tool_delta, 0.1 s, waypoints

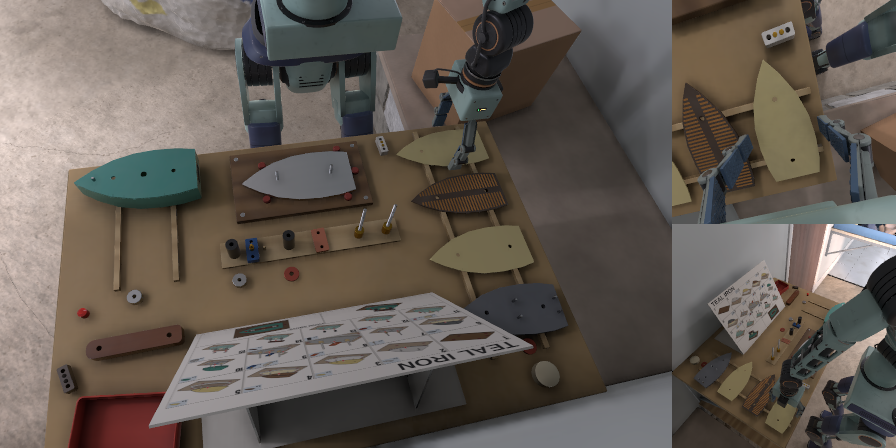R 289 713 571, 0 100 0, -19 0 98, 105. Base. Camera 747, 7 89 46, 100 -7 0

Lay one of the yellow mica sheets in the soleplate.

R500500510500500500500 B500500500
